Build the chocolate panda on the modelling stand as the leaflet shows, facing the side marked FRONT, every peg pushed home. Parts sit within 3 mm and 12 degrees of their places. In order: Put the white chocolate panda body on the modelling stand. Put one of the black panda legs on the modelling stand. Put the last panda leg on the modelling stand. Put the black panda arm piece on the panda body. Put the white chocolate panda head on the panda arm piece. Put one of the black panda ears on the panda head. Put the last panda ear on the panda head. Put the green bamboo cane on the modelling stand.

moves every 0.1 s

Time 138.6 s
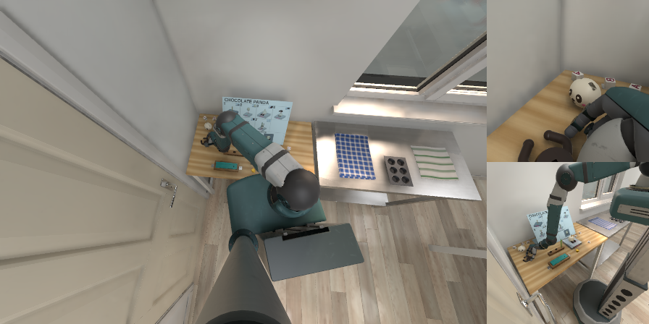C569 R435752387438578503503499600039t516509624i515582625m506544567e484628338

Rt498505500m500500499
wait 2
Rt499503500i500497500
R500500501t501500500i500501500m500500501
Rt500498500i500502500
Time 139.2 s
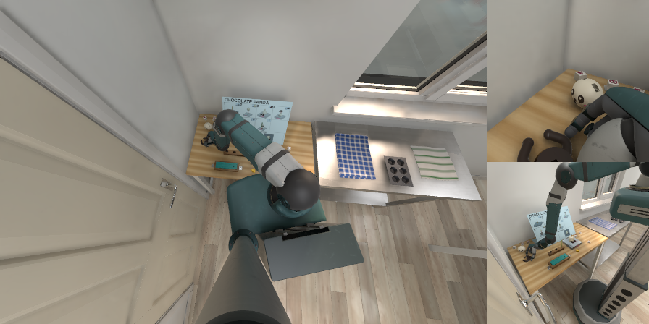C569 R435752388442582500499499600039t516509624i515582625m506544567e484627338

Rt500496500i500504500
Rt499493500i500507500m500500502
R500500500t499493500m500500504
Rt498494500m500500505
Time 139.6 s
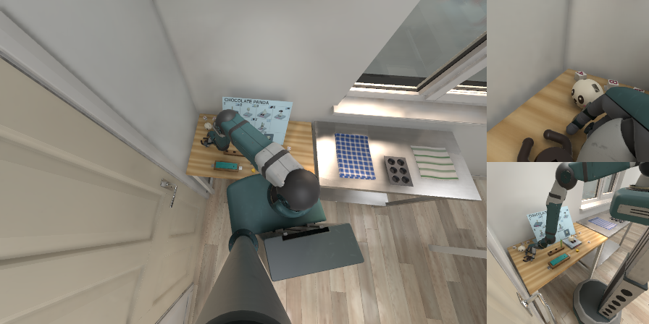C569 R435752388442582501499498600048t516503625i515589625m506544569e484627338

Rm500500504
Rm500500503
hold
R504496500500500500500
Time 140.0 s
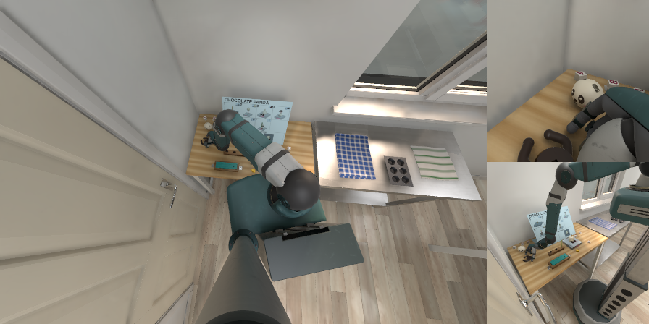C569 R435752388443582500499499600052t515500625i515590625m506544574e484627338

R510489499500501500500t498500499
R515484499500502500500t499503500
R517483498500502500500t500503500
R517483497500502500500
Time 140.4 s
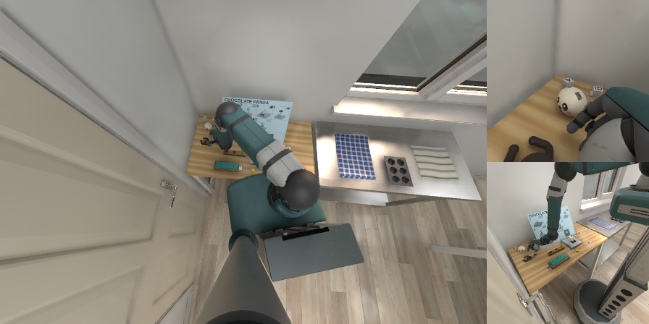C569 R442745387443582502502498600050t514502624i515590625m506544574e486620341

R517484496500502500500
R513488497500502500500
R506494499
hold
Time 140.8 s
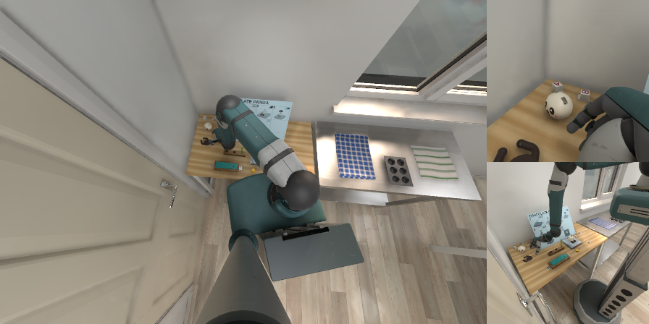C569 R446741386443582504504498600049t515503624i515590625m506544574e487614342

hold
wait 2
Ri500501500
Rt501497500i500505500
Rt500491500i500510500
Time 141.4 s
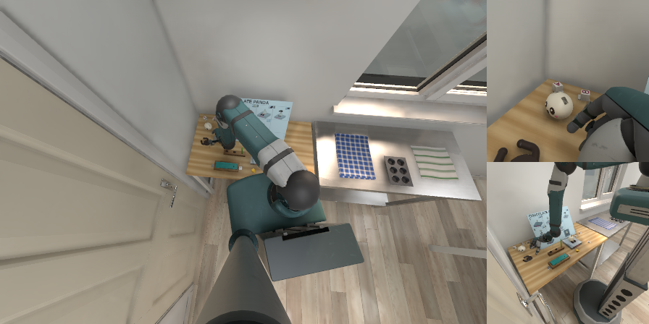C569 R446741386443582504504498600050t515502624i515592625m506544574e487614342

Rt500487499i500513499
Rt500488498i500510498
hold
hold
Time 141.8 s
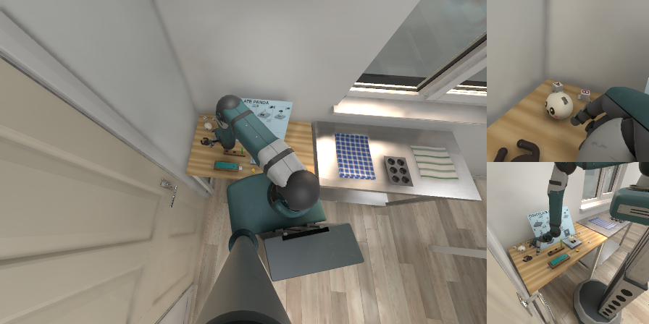C569 R446741386443582504504498600070t515489623i515605624m506544574e487614342

Rt500499500
hold
hold
hold
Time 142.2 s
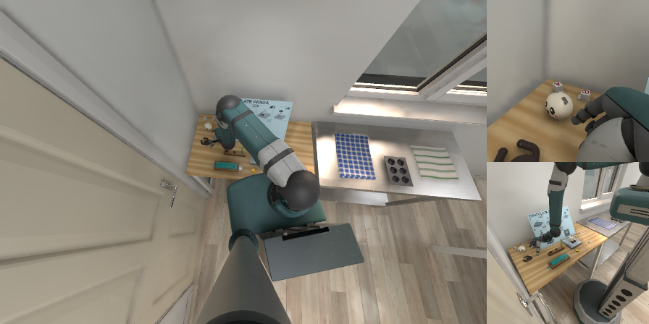C569 R446741386443582504504498600072t515488623i515606623m506544574e487614342

hold
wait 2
Rt500511501i500483500
Ri500482497
Rt500513501i500484494
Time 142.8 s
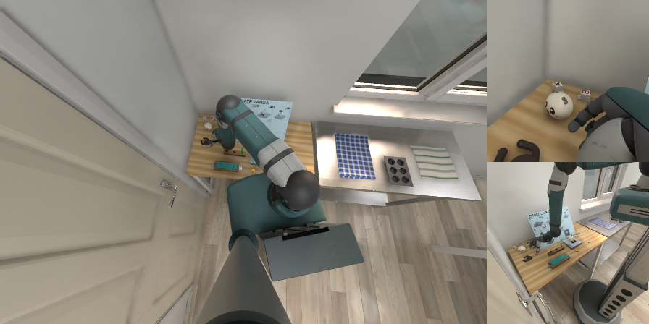C569 R446741386443582504504498600053t515498624i515589622m506544574e487614342

Rt500510497i500489487
Rt500511491i500495493
Rt500512484i500496492
Rt501510492i501498500
